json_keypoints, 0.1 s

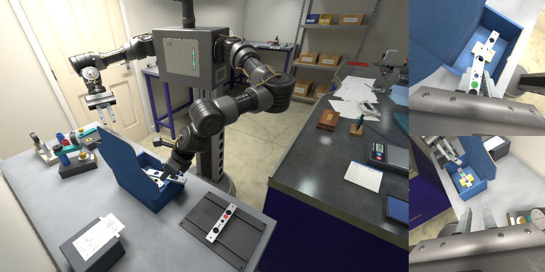R 539 -99 208, 30 64 -71, 91 -42 0, 24. L 594 253 117, 13 -55 -82, -97 -23 0, 25. Base. Camera 919 635 597, -69 -45 -56, -53 85 -3
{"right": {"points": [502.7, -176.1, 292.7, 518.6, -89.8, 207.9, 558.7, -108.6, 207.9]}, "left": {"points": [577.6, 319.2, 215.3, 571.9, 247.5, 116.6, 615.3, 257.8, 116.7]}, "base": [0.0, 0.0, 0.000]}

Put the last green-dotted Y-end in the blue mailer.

{"right": {"points": [502.6, -176.2, 292.7, 518.5, -89.9, 208.0, 558.6, -108.7, 207.9]}, "left": {"points": [589.2, 266.1, 215.1, 576.6, 196.8, 116.4, 610.2, 198.8, 116.5]}}
